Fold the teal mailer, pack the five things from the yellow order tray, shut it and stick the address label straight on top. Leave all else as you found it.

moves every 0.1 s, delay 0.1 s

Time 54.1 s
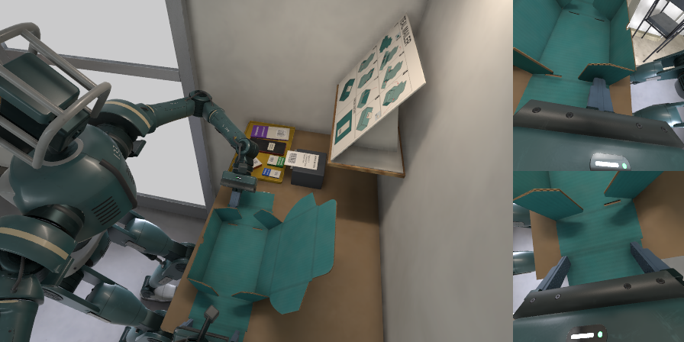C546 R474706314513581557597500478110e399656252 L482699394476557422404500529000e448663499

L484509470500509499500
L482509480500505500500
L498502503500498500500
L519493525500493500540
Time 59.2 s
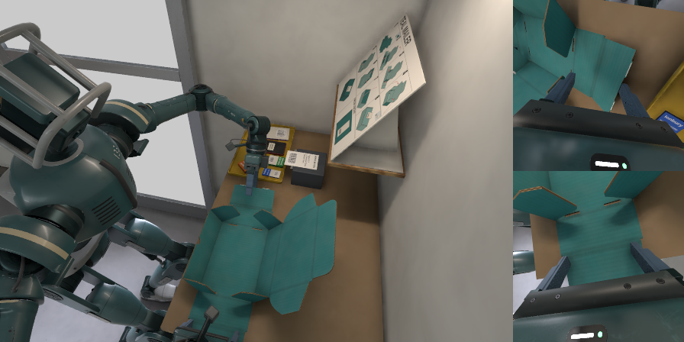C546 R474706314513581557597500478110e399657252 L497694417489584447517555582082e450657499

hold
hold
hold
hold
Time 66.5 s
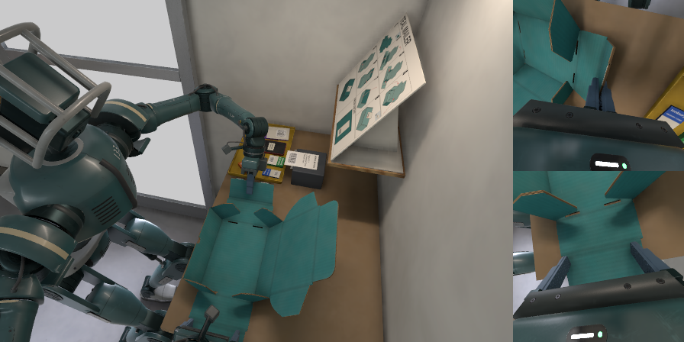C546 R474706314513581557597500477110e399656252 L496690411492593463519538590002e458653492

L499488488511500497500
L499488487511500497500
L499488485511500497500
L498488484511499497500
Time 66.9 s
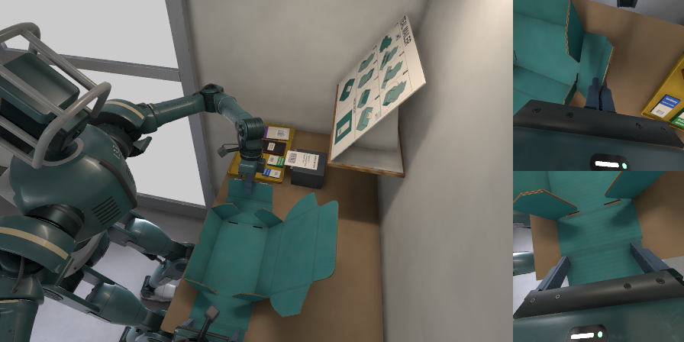C546 R474706314513581557597500477110e399656252 L495685407495597477521524595002e463650486

L498489483511499497500
L498490482511500497500
R499510499498499500500 L498492481511500498500
L498493481511500498500e512481472
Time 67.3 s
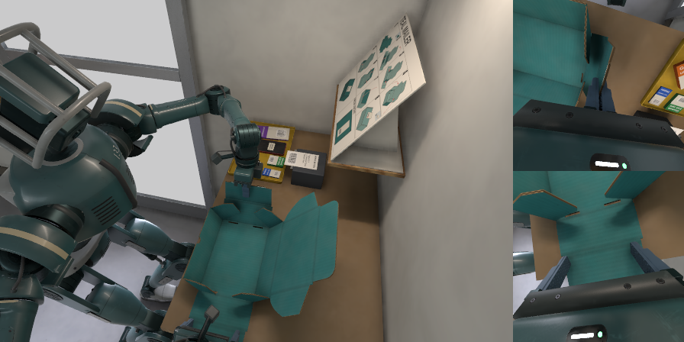C546 R474706314513581557597500477110e399656252 L494680400499600495521505598002e471643472

L497494481510500498500e510474470
L497495480510499498500e508473469
L497497480509499498500e506476469
L498498483507500498500e503479475
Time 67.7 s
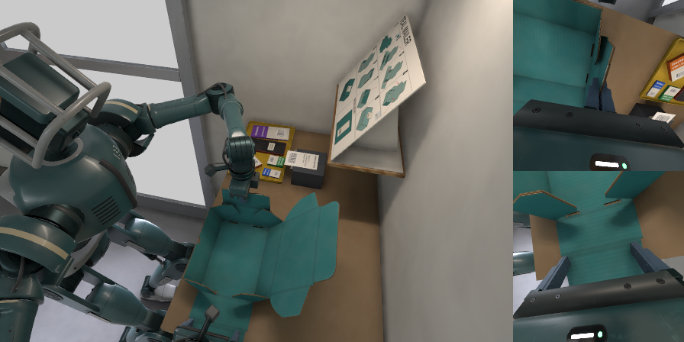C546 R474706314513581557597500477110e399656252 L492678393502600509521491597002e474635462

L501501497499500500500e499493499
L504503511490499502500e493505529
L506504521484499503500
L506505522484499503500
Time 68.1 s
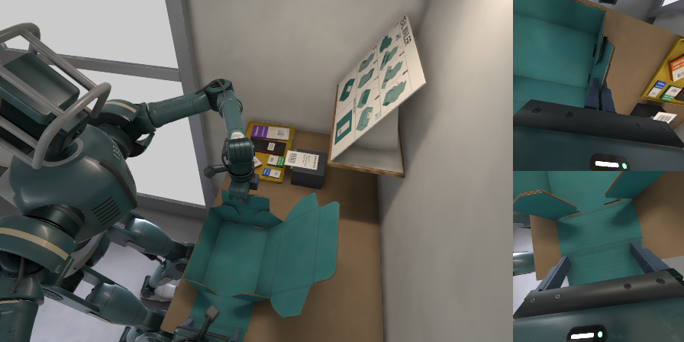C546 R474706314513581557597500477110e399657252 L492678394501600505521495598002e474631461

L505508521484499503500
R499507499 L505510520484499503500
R502494499 L505511519484499503500
R504478500501498499500 L505511518485499503500
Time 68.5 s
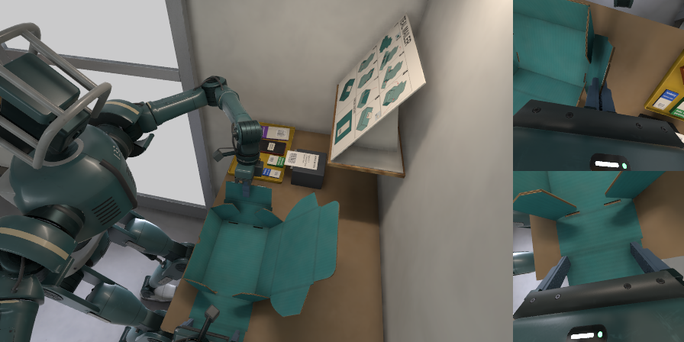C546 R474706314513581557597501477110e399657252 L494681403496598481521520596002e467638479

R507466509513498497500 L503507512491499502500
R508465517525499494500
R508467520533499493500
R508467520535500492500 L500500500500500500500
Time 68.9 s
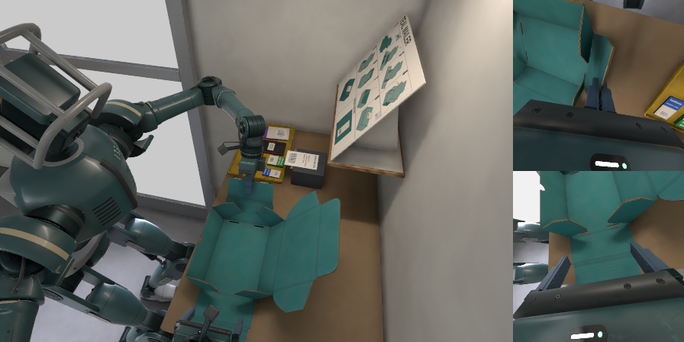C546 R477693319516565574598500479110e398656252 L495684406494595470520531593002e462643488

R509470523532500493500
R509476528526500494500
R510486536516500497500
R509495541
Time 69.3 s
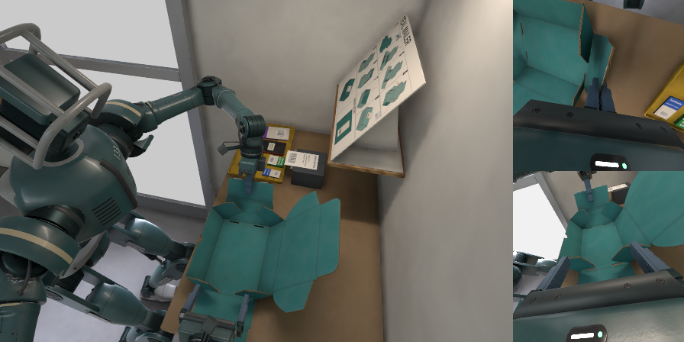C546 R481681331520527594598500479110e400664254 L495684407494595470520531593002e462643488

R506500529
hold
hold
hold
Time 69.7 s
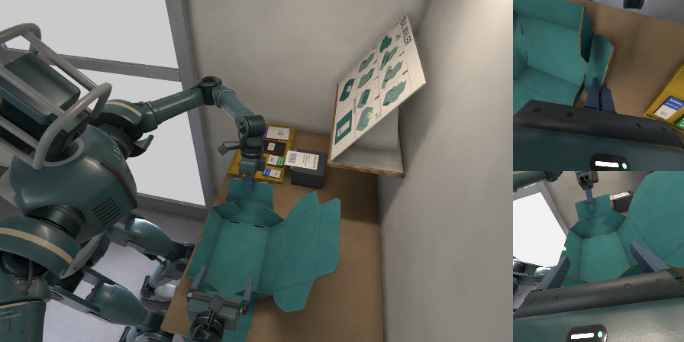C546 R483681339520526595598501479110e404666256 L495684407494595470520531593002e462643488

hold
R500500500
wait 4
R499499500 L499500500
hold
L499500500
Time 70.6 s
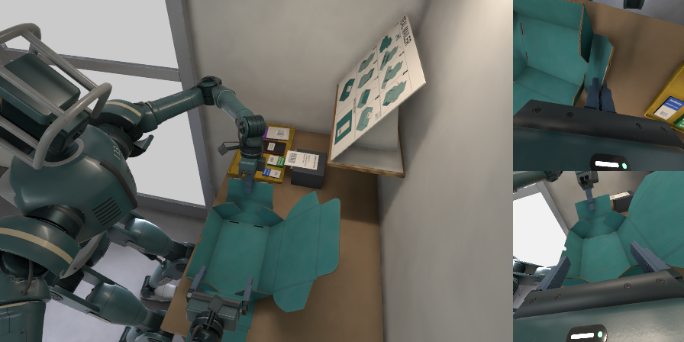C546 R483681339520526594598501479110e403666256 L495684407494595470519531593002e462643488

hold
hold
R502508502e504501502
R505515505500499499500e507505504
R504518504
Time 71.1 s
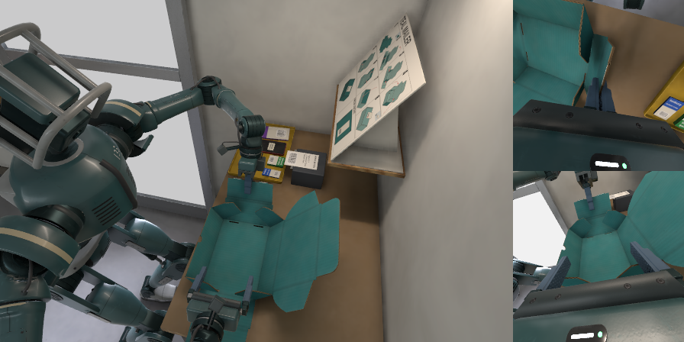C546 R483683339520526595598500479110e404666256 L495684407494595470519531593002e462643488

R501517502500500500487
R499512500
R499510500500500502481
R499510500
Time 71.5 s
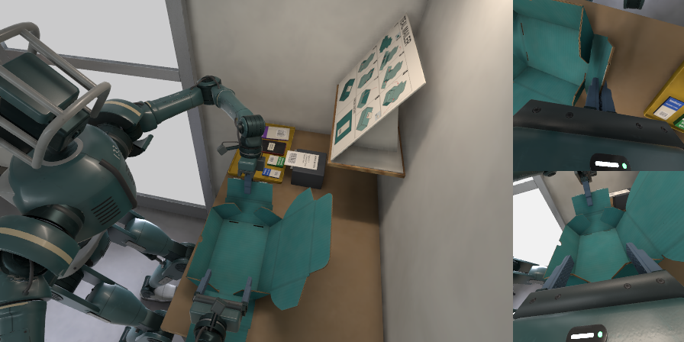C546 R484687340520525595598498480091e405668257 L495684407494595470520531593002e462643488

R499509501499500502487
R499510501
R500509501500500502488
R499510501
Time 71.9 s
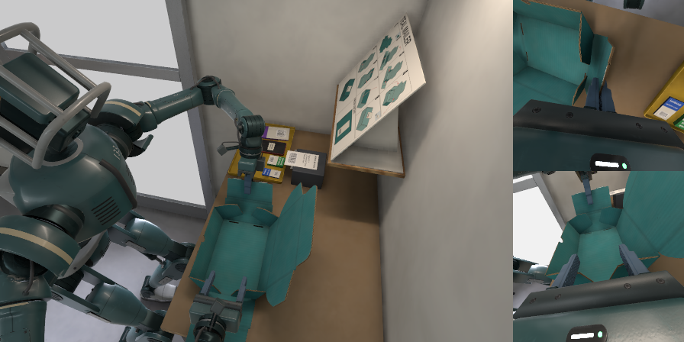C546 R483689340520525595598498480063e404668257 L495684407494595470520531593002e462643488

R500509501500500502489
R499510500
R500509500500500502490
R500510500
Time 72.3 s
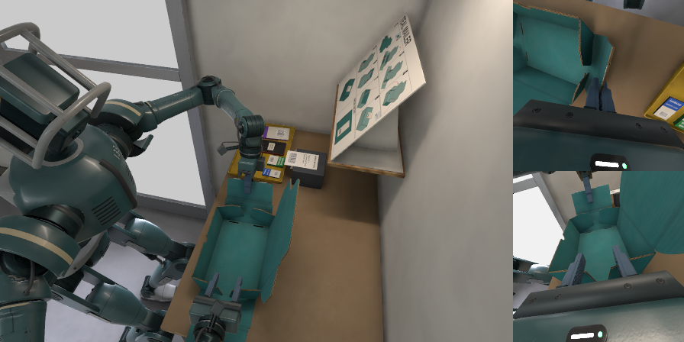C546 R483690340520525595598499480046e404669257 L495684407494595470520531593002e462643488

R500509501499500501491
R499510501
R499509501500500501491
R499510501
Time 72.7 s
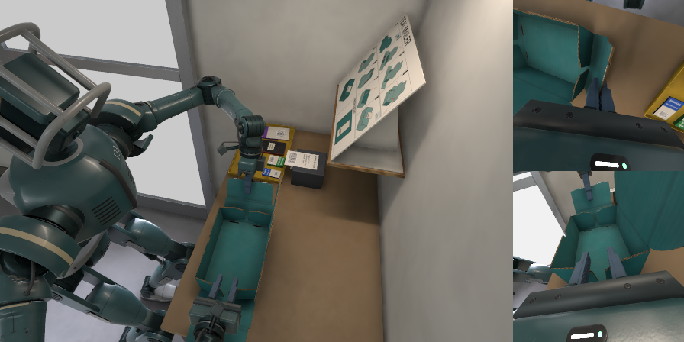C546 R483692340520525595598499480022e404670257 L495684407494595470520531593002e462643488

R500508501
hold
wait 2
R499507501
hold
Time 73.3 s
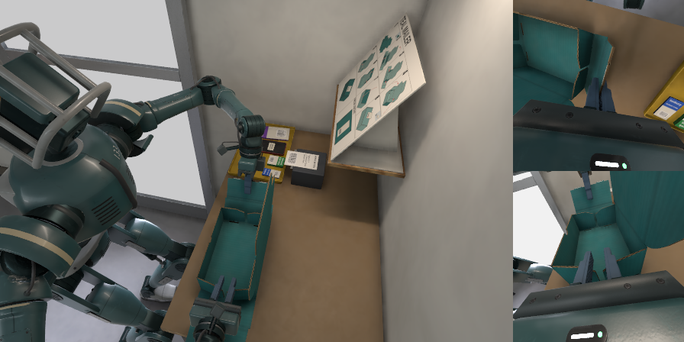C546 R483692340520525595598499480021e404670257 L495684407494595470520531593002e462643488

hold
hold
L501495497511500498500
L502491493521500496500
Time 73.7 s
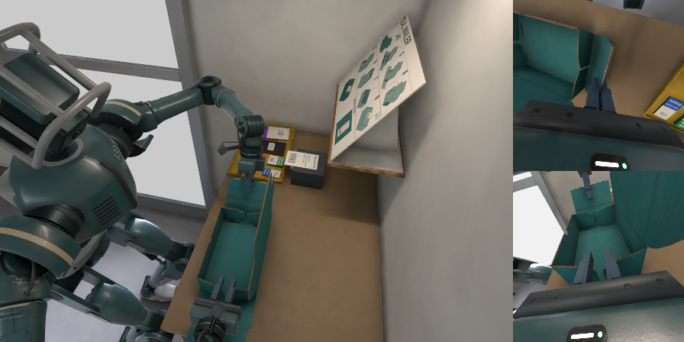C546 R483692340520525595598499480021e404670257 L495683406495597474520526595002e463642486

L501489487521500496500
L499492485515499497500
R500507501 L498494485511499498500
L498494484510499498500
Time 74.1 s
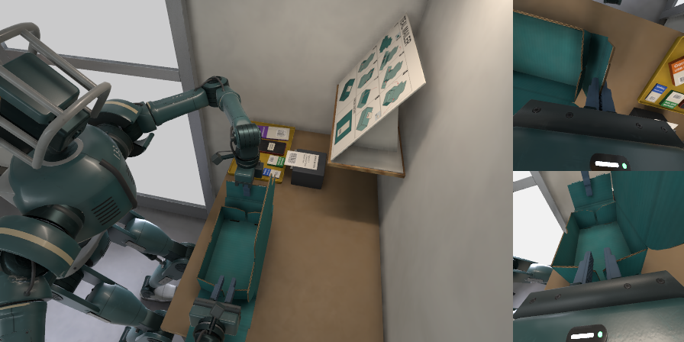C546 R483693340520525595598499480021e404670257 L494679401500600499520501598002e471635472

L498495483509499498500
L498497482509499499500
L498498481508499499500e507489470
L498498482507499499528e504485473
